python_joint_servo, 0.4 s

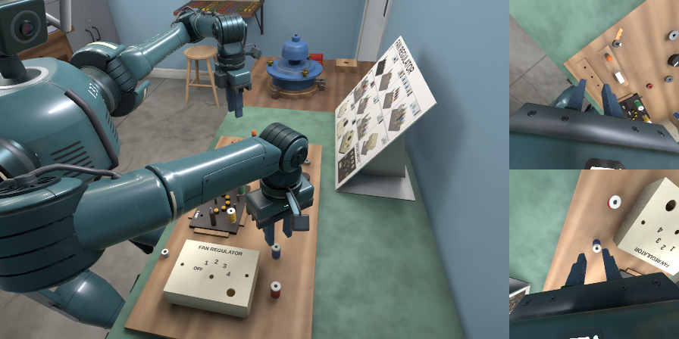R joints 110 16 -113 77 -66 78 -75, 522 -66 76, 0 0 -100, -77 -64 0, 30. L joints 115 69 -95 123 108 -100 -82, 353 280 142, 0 -1 -100, 68 -73 1, 30. Torso joints 244. Base. Camera 560 -424 548, -17 74 -65, 98 20 -3
right.servo_j([1.928, 0.280, -1.980, 1.347, -1.157, 1.365, -1.312])
right.gripper.move(0.030)
left.servo_j([2.006, 1.209, -1.666, 2.146, 1.878, -1.739, -1.439])
left.gripper.move(0.030)
torso.move(0.244)
base.move(0.000, 0.000, 0.000)

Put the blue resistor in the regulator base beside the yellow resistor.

right.servo_j([1.911, 0.298, -1.993, 1.376, -1.177, 1.338, -1.304])
left.servo_j([2.007, 1.208, -1.666, 2.145, 1.877, -1.740, -1.438])
